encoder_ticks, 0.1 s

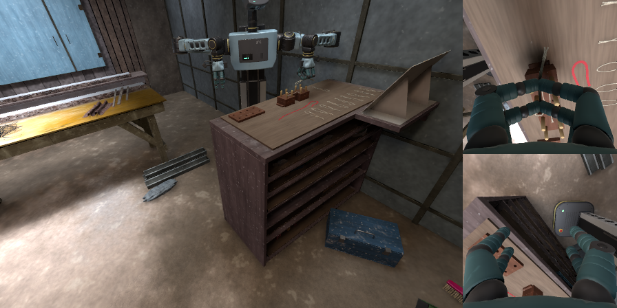R joints 108 61 -98 121 -78 93 60, 399 -215 1028, 0 0 -100, -100 0 0, 89, tips 18 -53 131, 19 53 131, -19 53 131, -19 -53 131. L joints 69 86 -61 134 -86 97 70, 342 305 995, -1 1 -100, 92 39 0, 0, tips 19 3 109, 19 -6 110, -19 -4 109, -19 5 109. Torso joints 695. Base. Camera 1682 -66 1403, -82 -8 -57, -4 100 -8
3281,2746,937,3429,1158,3103,2725,89,18,-53,131,19,53,131,-19,53,131,-19,-53,131,2828,3025,1353,3570,1070,3151,2850,0,19,3,109,19,-6,110,-19,-4,109,-19,5,109,695,0,0,2048

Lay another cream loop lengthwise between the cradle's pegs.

3280,2747,936,3430,1157,3102,2725,90,18,-53,131,19,53,131,-19,53,131,-19,-53,131,2854,2857,1316,3497,1021,3181,3027,0,19,-11,96,19,15,89,-19,15,89,-19,-16,89,696,0,0,2048
